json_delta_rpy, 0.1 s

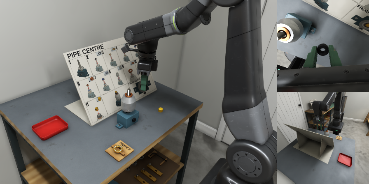R 529 -87 139, 0 0 -100, 50 -86 0, 26. Base. Camera 12 556 598, 56 -65 -51, -74 -67 5

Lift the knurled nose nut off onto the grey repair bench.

{"arm": {"position": {"x": -0.8, "y": -5.3, "z": -14.2}, "rotation": {"roll": 0.2, "pitch": 0.2, "yaw": -4.5}, "grip": 0.00}}
